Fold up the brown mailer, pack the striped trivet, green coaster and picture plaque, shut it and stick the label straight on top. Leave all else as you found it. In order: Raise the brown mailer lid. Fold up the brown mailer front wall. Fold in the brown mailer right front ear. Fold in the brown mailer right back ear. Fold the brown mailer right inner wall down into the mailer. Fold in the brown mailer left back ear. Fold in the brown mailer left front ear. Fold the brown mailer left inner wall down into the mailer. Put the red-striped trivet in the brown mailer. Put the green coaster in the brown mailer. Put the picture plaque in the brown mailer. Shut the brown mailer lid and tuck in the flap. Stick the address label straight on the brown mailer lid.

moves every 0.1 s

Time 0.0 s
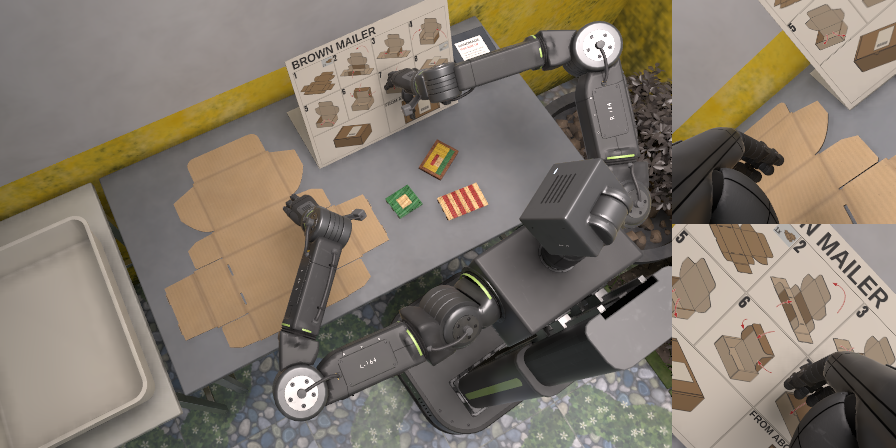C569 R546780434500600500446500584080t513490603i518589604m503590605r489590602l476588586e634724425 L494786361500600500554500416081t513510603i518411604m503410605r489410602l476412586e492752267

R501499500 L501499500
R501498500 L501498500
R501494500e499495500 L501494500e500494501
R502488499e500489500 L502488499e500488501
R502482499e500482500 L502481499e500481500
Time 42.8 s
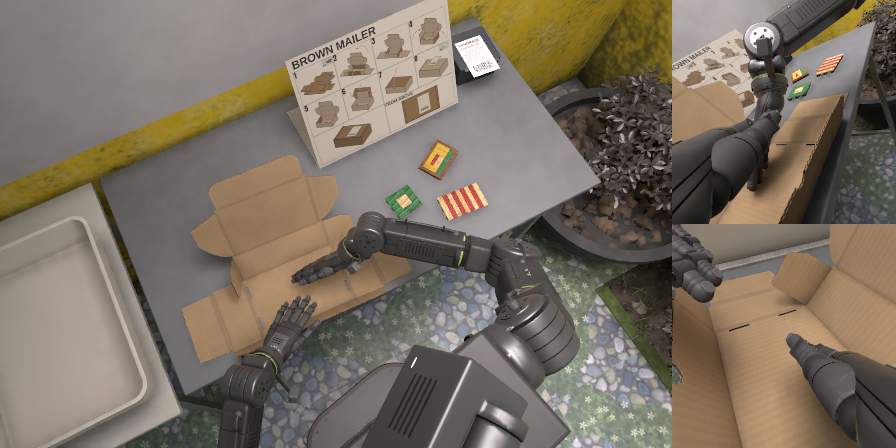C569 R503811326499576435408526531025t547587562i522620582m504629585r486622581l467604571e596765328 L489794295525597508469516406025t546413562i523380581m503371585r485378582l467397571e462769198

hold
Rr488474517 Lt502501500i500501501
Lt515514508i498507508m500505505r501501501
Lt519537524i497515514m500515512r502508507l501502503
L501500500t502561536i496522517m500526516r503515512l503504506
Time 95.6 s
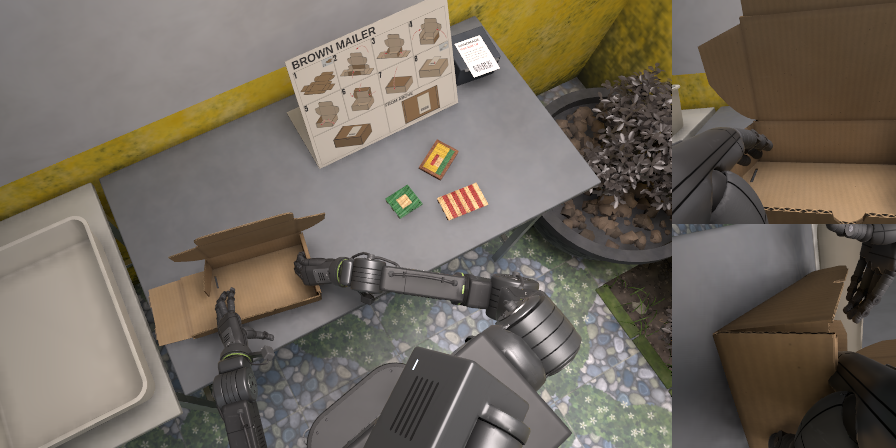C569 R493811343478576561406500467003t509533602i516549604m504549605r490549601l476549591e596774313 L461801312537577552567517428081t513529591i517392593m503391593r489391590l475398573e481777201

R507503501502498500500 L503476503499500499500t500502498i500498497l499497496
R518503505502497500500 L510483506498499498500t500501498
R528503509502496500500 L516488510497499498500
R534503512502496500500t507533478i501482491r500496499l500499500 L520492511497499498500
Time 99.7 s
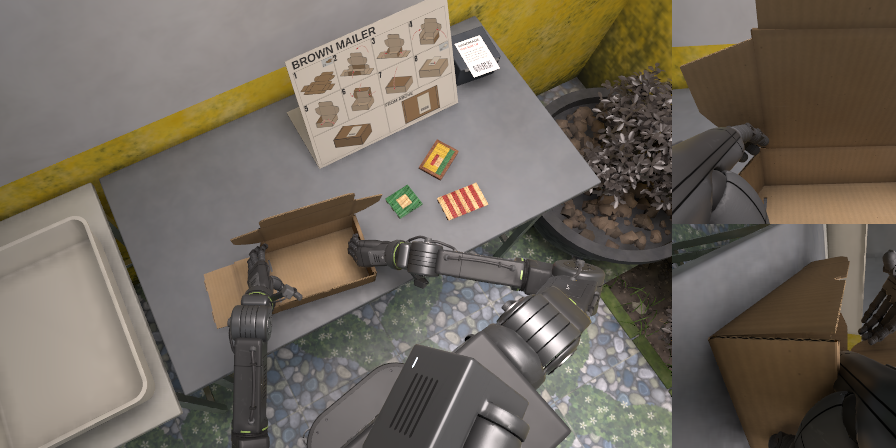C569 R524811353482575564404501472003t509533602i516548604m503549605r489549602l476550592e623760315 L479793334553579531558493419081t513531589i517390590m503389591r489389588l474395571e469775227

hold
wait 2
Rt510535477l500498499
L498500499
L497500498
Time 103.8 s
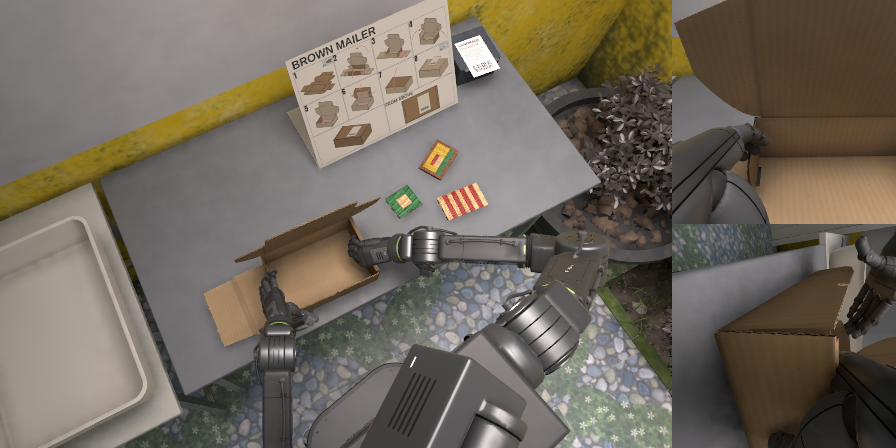C569 R523811354470575559411501454003t510533602i519549604m503549605r489548602l476549592e624751326 L486800322547579540568496426081t513531589i517390590m503389591r490388588l474395570e482780213

L500503501m499499499r500501500
R501502499 L500505501
R501501499 L500505500
R502501498500499501500t506534478 L502504496m499499499
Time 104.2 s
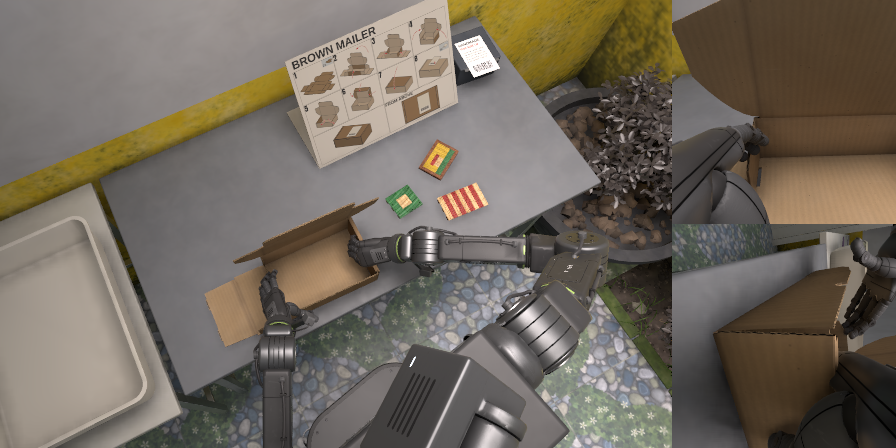C569 R523811353471575559411502454003t509533602i519549604m503549605r489548602l476549592e624751326 L486802322547579540568496426081t513531589i517390590m503389591r489389587l474395570e482780213

R503501497 L504502492
R503501495 L506501488
R503501494 L507501486
R502501494 L506501486
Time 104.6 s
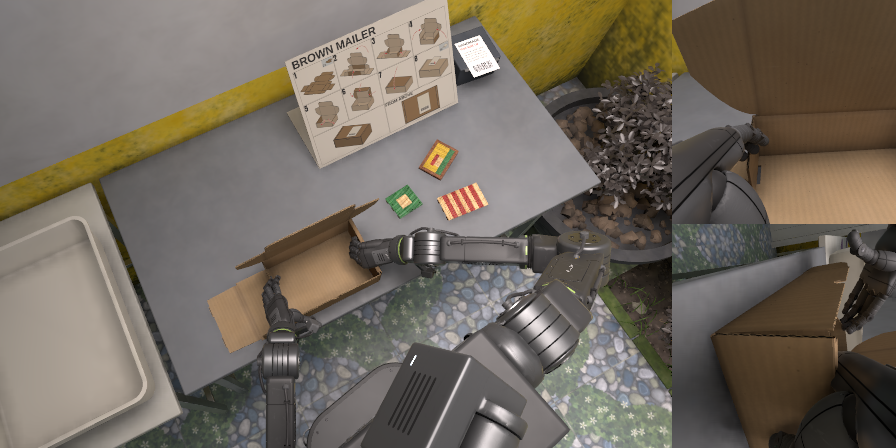C569 R524811352470575559411501454003t509533602i519549604m503549605r489549603l476549592e625751326 L488802319547579540568497426081t513531589i517390590m503389590r489388587l474395570e483779210

R502501495 L506500487
R502501496 Lm500500501r500501501
hold
L501500498
hold
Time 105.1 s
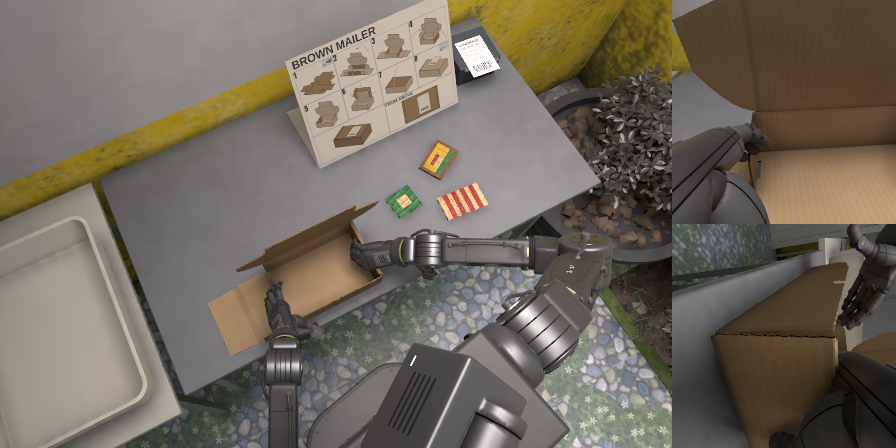C569 R524811351470575558412501453003t509533602i519549604m503549605r489549603l476549592e625751325 L489802316547579539568496426081t513531589i517390590m503389591r490389588l474395570e484779206

hold
Lm500501500
R500502499 L500497499
R498504499501503501500 L501485498e495499501
R496507499501505501500 L501472497501501501500
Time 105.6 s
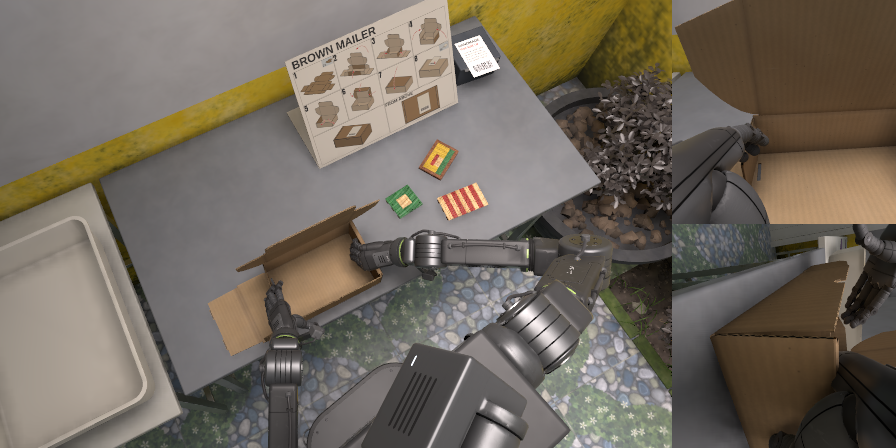C569 R524811351470575559411500455003t508533602i519549604m503549605r489549603l476550592e625751325 L489799316547579539567496426081t513531589i517390590m503390591r490389588l474395570e484779206

R496507499501505500500 L500466500503505504500
L499469505505509508500
Rt510535477i498485492r502493497l501499499 L497478510507513511500
L496486512508514513500
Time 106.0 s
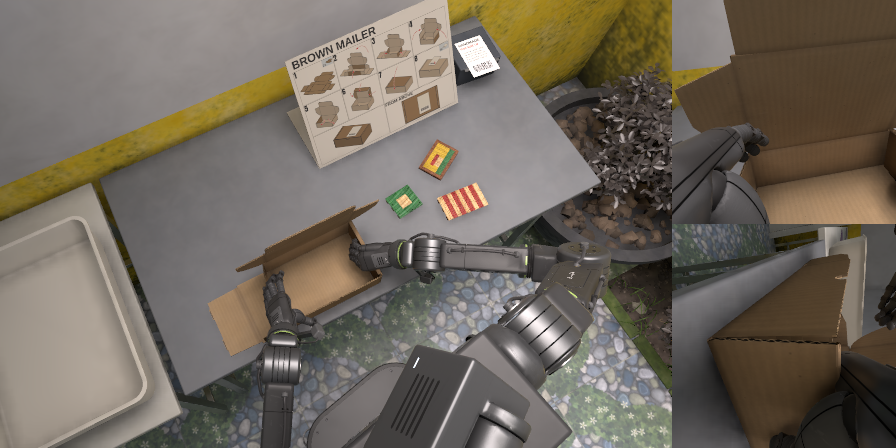C569 R524811351472575560409501458003t508532602i517548603m503549605r489549602l476550592e625754322 L489789317543581539558508419081t513531589i517390590m503390591r490389588l474395570e478778209

L494491514509515514500
Rl501497499 L492493517509515513500
L489494523508512511500
L485493528506509507500
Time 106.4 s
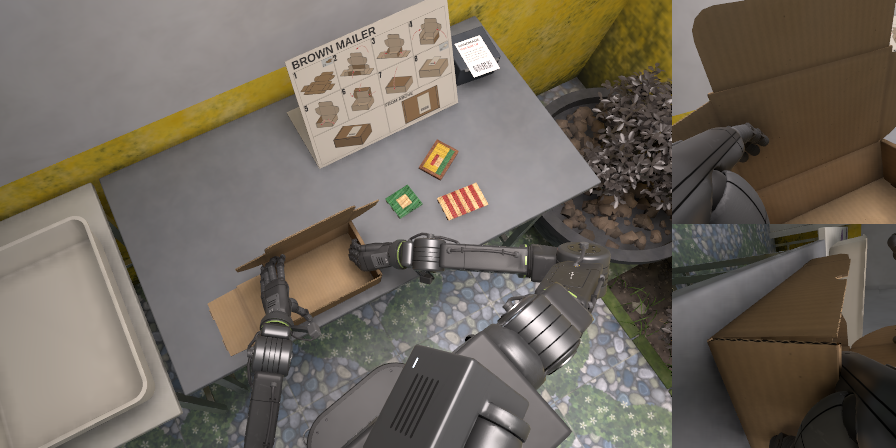C569 R524811351473575560409501458003t508532602i516548603m503549604r490549602l476549592e625754322 L487787323538583541543523413081t513531589i517390590m503390591r490389588l474395570e469776213

L483496531503505504500
L483499531
L484502530r500499499
L487503524r500498499
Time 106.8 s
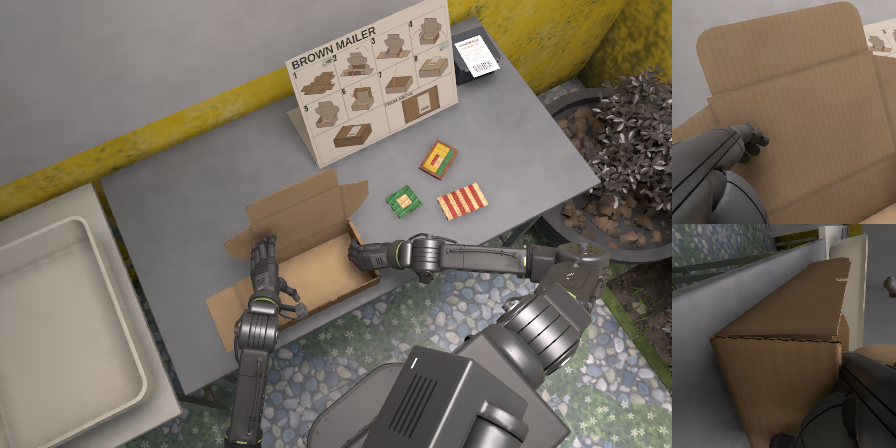C569 R523811351473575560409501458003t508532602i516548603m503549604r490549602l476549591e624755322 L481787335537583541538527412081t513531589i517390590m503390591r490391589l474395570e464773223

L499501498500500500500r500497498
L510498470499501502500
L509498451496506505500r499497498
L501500447493511508500
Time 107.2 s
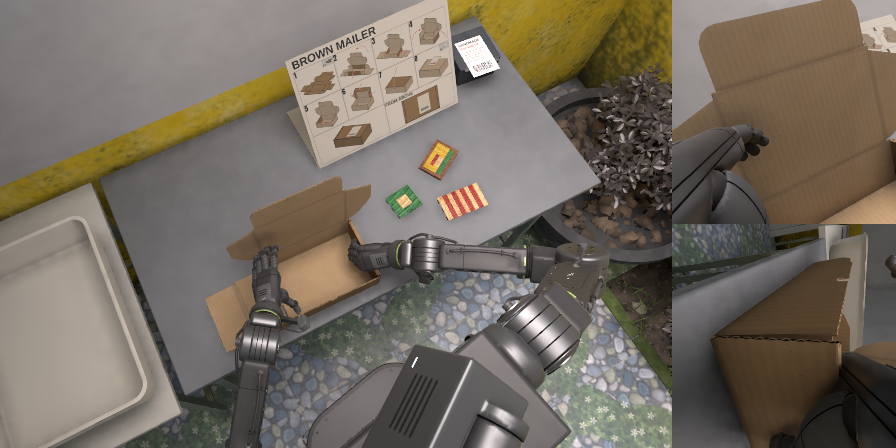C569 R523811351473575560409501458003t508532602i516548603m503549604r490549602l476549591e624755322 L482786325535586538534526410081t513531589i517390590m503390591r489388587l474395570e463773217

L490503451490514509500r500501500
L484505456489515510500
L480505461489516511500r500501501
L478505464489516511500
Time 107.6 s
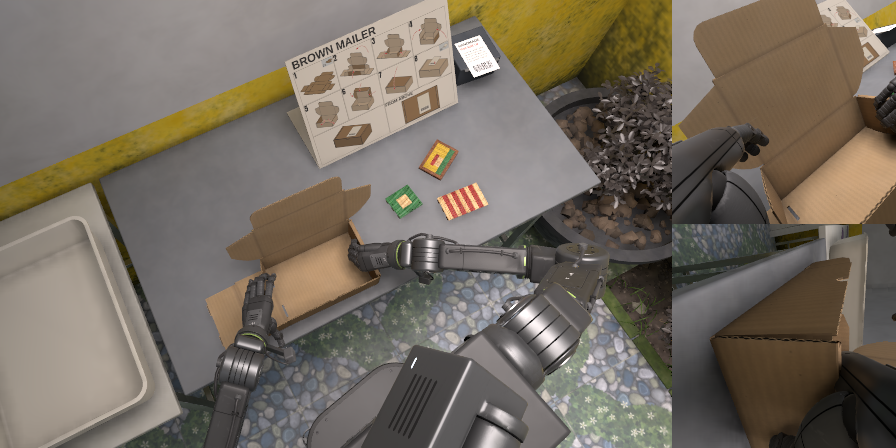C569 R523811351473575560409501458003t508532602i516548603m503549604r490549602l476549591e624755322 L477788311529593523516519403081t513531589i517390590m503390591r490389587l474395569e451764206

L477506465488516511500
L477506466488516512500
L478506466488516512500
L479505468489515511500
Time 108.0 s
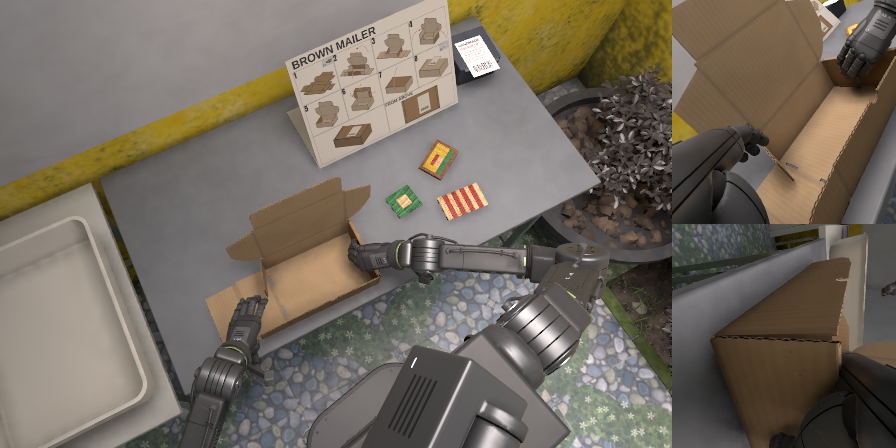C569 R523811351473575560409501458003t508532602i516548603m503549604r490549602l476549591e624755322 L468790297516599504493505400081t513531589i517390590m503390591r489389588l474395569e441753201

L485503477492510507500
hold
hold
hold
hold
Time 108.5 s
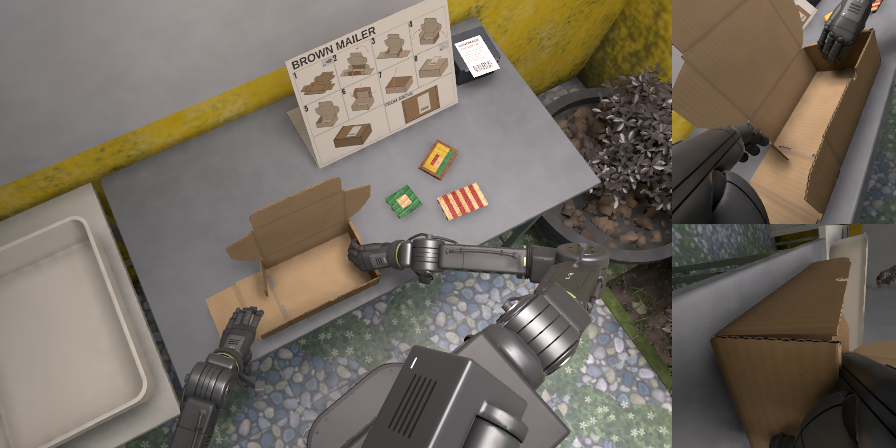C569 R523811351473575560409501458003t508532602i516548603m503549604r490549602l476549591e624755322 L465791292512599498486500401081t513531589i517390590m503390591r489389588l474395569e438748198

Lt504498502i501499499
Lt527480509i502496498m500496500r500499499
Lt550452505i503493495m501490499r499496498l499500500
Lt551425488i504492493m501488498r497493497l496501501
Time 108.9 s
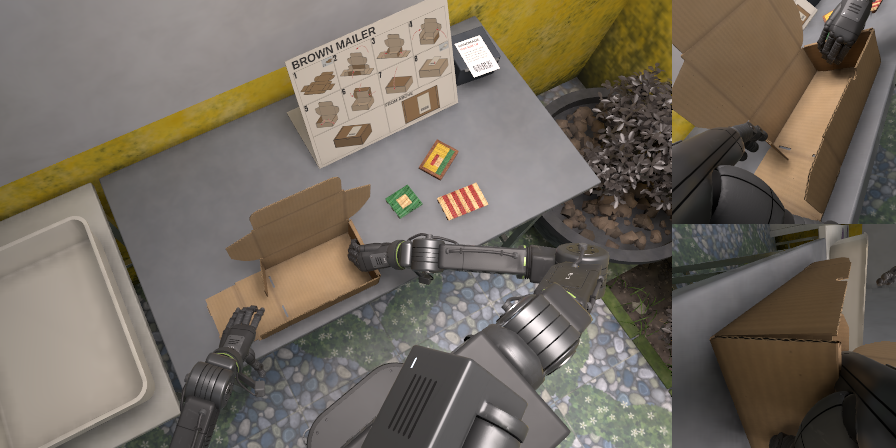C569 R523811351473575560409501458003t508532602i516548603m503549604r490549602l476549591e624755322 L465791292512599498486499401081t553501597i520385586m503382590r489386586l473395570e438748198

Lt522413470i503494494m501487495r497494497l493501500
Lt488427467r497494496l494500499
Lt474457481l496500499
Lt479482494
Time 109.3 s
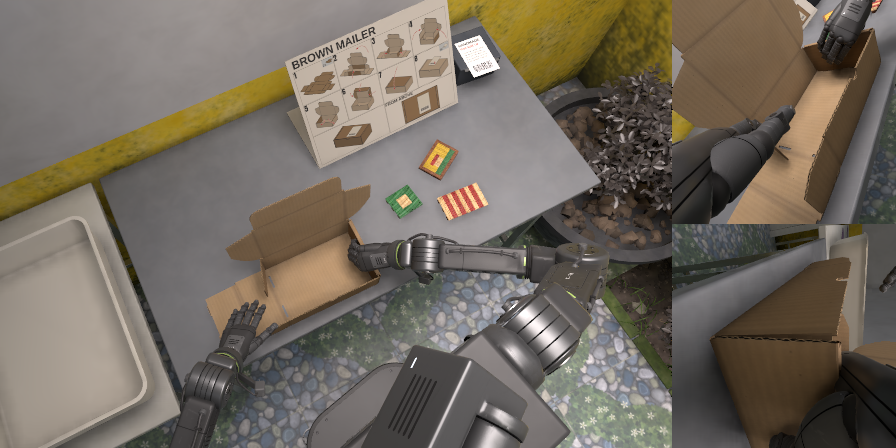C569 R523811351473575560409501458003t508532602i516548603m503549604r490549602l476549591e624755322 L465791292512599498486499401031t558419564i522380582m504371586r485379582l468397572e438748198

Lt491495499
L500505489500503501500t495498500l499498497
L502512470501507501500
L503519455501509502500
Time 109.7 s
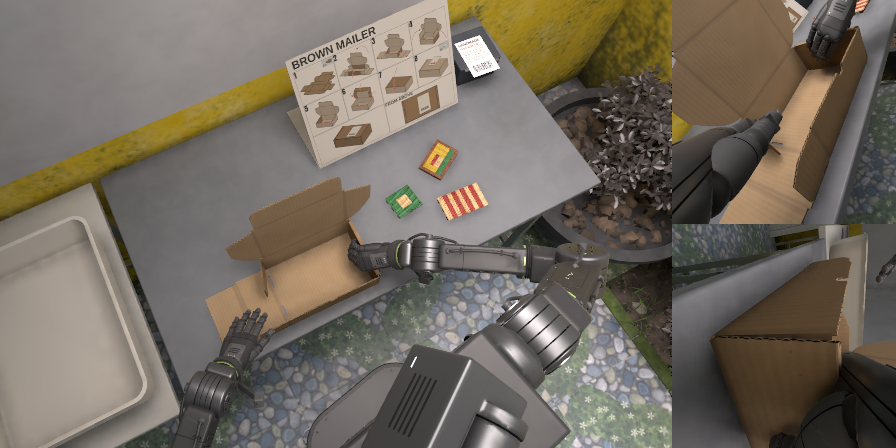C569 R523811351473575560409501458003t508532602i516548603m503549604r490549602l476549591e624755322 L465794286511599498481500402025t547413563i522380581m504371586r485379582l467398573e438746195

L505523450502510502500
L506527457501509502500
L509533470501508501500
L511537486500505501500
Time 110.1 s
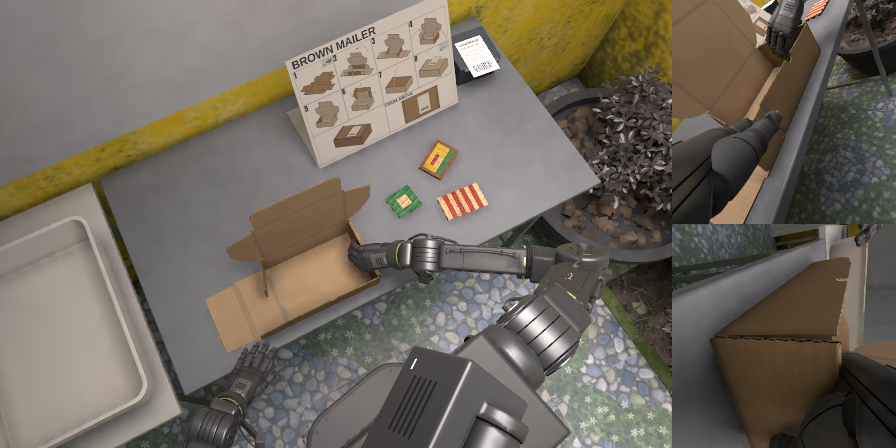C569 R523811351473575560409501458003t508532602i516548603m503549604r490549602l476549591e624755322 L467804272508600499471501404025t547413563i522380581m504371586r485379582l467398573e438737183

L512538499500503501500
L506530512499501500500
R500506501 L495516524497501497500
L487503534494501493500
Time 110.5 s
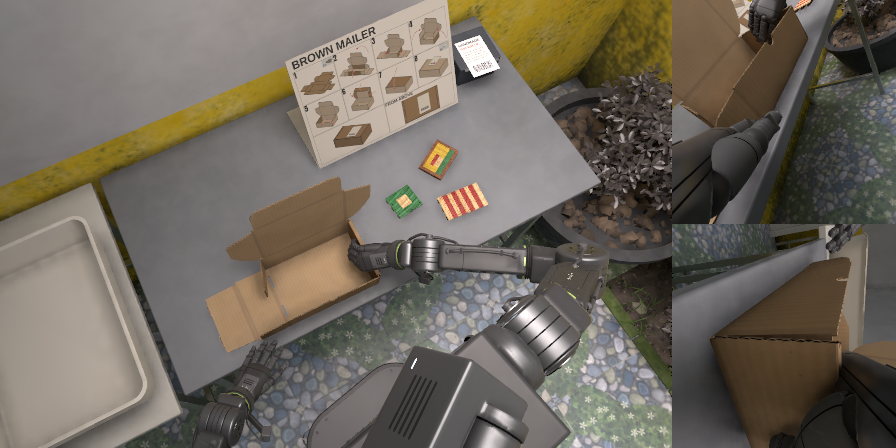C569 R523811351473575560409501458003t508532602i516548603m503549604r490549602l476549591e624755322 L468813277510599497469500405025t547413563i522380581m504371586r485379582l467397572e441746187

L485495539491502490500l500499499
L489492540489503487500r500500501l500499498
L495491538488503485500
L502491535487503484500m499499499r499500500
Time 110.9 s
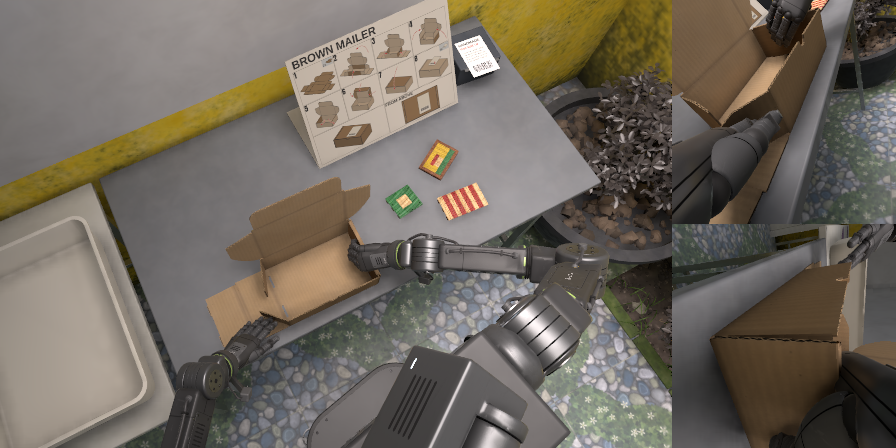C569 R523811351473575560409501458003t508532602i516548603m503549604r490549602l476549591e624755322 L466811290526595482465492407024t547413563i522380581m505373588r485378582l467398573e439751203

L508492532487504484500m498498498r500500499
L515492528487505485500r500500499
L522492524487507486500r500501500
L530493516487508488500i501498498r500501500e503502540
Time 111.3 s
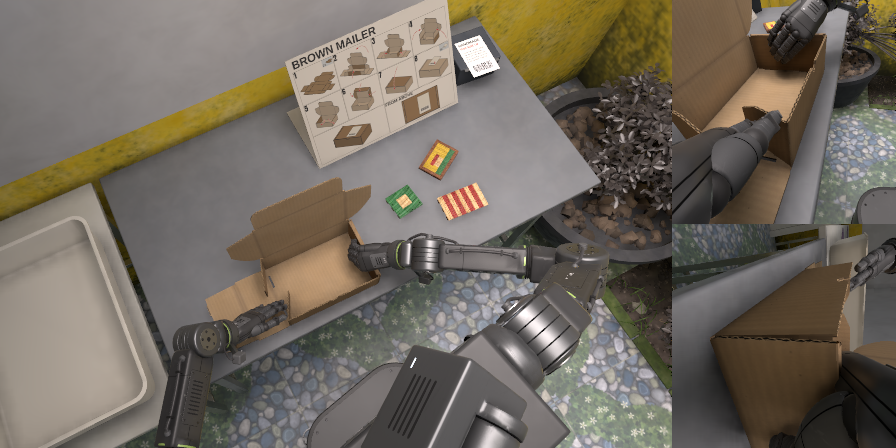C569 R523811351473575560409501458003t508532602i516548603m503549604r490549602l476549591e624755322 L470808298539586467458485411025t547413563i521381583m503371585r485381586l467398573e440755220

L536495505489509490500r500497496e500498530
L531497498492507494500e500497518
L519498497496505497500
L499500499501500500500i502500500
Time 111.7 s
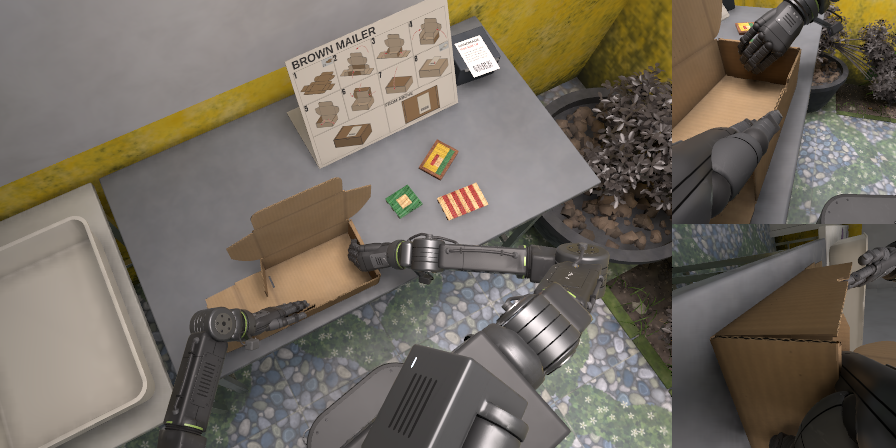C569 R523811351473575560409501458003t508532602i516548603m503549604r490549602l476549591e624755322 L481806299543578454448480417026t547413563i522379580m503371585r486381585l467398573e441755228

L480502501505495504500m501500500
L468503499508492507500i502500501
L466504493510492509500r500501500
L468505486511493510500r500498497
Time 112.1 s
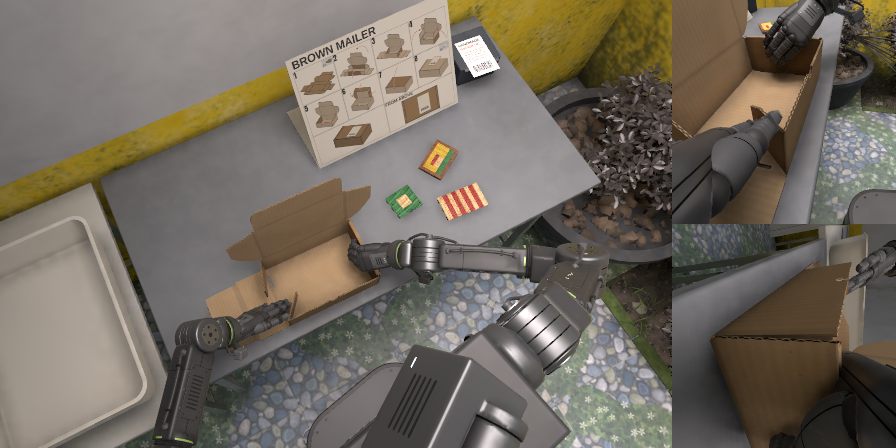C569 R523811351473575560409501458003t508532602i516548603m503549604r490549602l476549591e624755322 L471808298540585466457484411026t547413563i524379581m504371585r486382587l467397573e439753223

L472505480511494511500i499501501
L474504491507495508500
L474503513501495503500
L473503535496495498500
